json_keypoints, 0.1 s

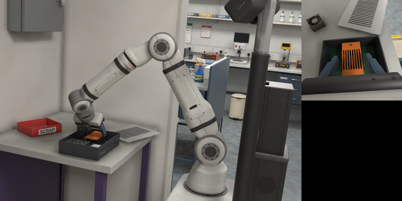R 552 -60 67, 1 -69 -72, -100 -2 0, 70. Camera -110 1328 544, 29 -93 -21, -95 -31 8
{"arm": {"points": [549.9, 22.6, 153.2, 596.5, -59.6, 66.7, 506.7, -61.3, 66.5]}}

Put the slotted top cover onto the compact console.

{"arm": {"points": [535.1, 25.3, 179.6, 569.3, -53.8, 92.5, 519.7, -57.3, 90.5]}}
